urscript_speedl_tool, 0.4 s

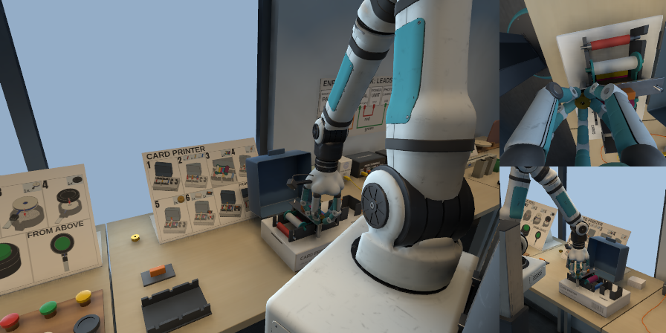R 205 429 686, 0 100 0, 59 0 81, 20, tips 0 -18 146, 17 -6 146, 11 14 146, -11 15 146, -18 -5 146. Base. Camera 567, 0 37 93, 100 -1 0

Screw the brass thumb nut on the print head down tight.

speedl(in_tool([0.000, 0.000, 0.000, 0.00, 0.00, 0.57]), a=5)
rq_move(246)
set_thumb([0.000, 0.000, 0.000])
set_index([0.000, 0.000, 0.000])
set_middle([-0.003, -0.001, -0.001])
set_ring([0.000, 0.000, 0.000])
set_little([0.000, 0.000, 0.000])
set_base([0.000, 0.000, 0.000])
